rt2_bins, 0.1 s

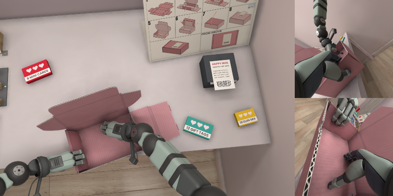R 580 -22 812, 1 2 -100, 35 94 2, 81, tips 13 -9 104, 17 87 105, 4 84 104, -10 86 102. L 488 114 844, 8 -27 -96, -26 92 -29, 14, tips 13 -31 103, 18 -57 106, 4 -57 105, -11 -58 102. Base. Camera 453 -122 1785, 26 -2 -97, -6 -100 1

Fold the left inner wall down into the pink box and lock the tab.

0 128 128 128 128 128 128 4 128 128 128 128 128 128 128 128 128 128 128 128 128 128 129 128 128 128 254 128 127 127 128 129 128 128 129 128 128 128 128 128 128 128
